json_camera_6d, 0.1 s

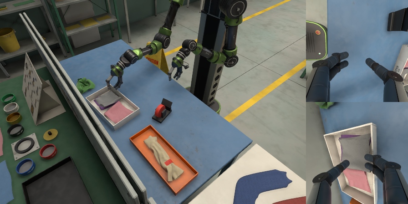R -272 -103 1296, -35 84 41, 68 -7 73, 35, tips 0 -27 146, 12 26 147, -12 26 147. L 139 -166 1318, -20 81 55, -73 25 -63, 40, tips 0 29 145, 12 -28 147, -12 -28 146. Base. Camera 944, -3 -69 -72
{"right": {"position": [-0.272, -0.103, 1.296], "rotation": [-0.641, -0.538, 0.548, 0.681, -0.070, 0.729], "gripper": 0.035, "thumb": [0.000, -0.027, 0.146], "index": [0.012, 0.026, 0.147], "middle": [-0.012, 0.026, 0.147]}, "left": {"position": [0.139, -0.166, 1.318], "rotation": [0.653, 0.528, -0.543, -0.731, 0.253, -0.634], "gripper": 0.040, "thumb": [0.000, 0.029, 0.145], "index": [0.012, -0.028, 0.147], "middle": [-0.012, -0.028, 0.146]}, "base": [0.000, 0.000, 0.000]}

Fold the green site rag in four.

{"right": {"position": [-0.259, -0.128, 1.286], "rotation": [-0.641, -0.538, 0.548, 0.682, -0.071, 0.728], "gripper": 0.036, "thumb": [0.000, -0.027, 0.146], "index": [0.012, 0.026, 0.147], "middle": [-0.012, 0.026, 0.147]}, "left": {"position": [0.139, -0.166, 1.318], "rotation": [0.653, 0.528, -0.543, -0.731, 0.252, -0.634], "gripper": 0.041, "thumb": [0.000, 0.028, 0.145], "index": [0.012, -0.028, 0.147], "middle": [-0.012, -0.028, 0.147]}, "base": [0.000, 0.000, 0.000]}
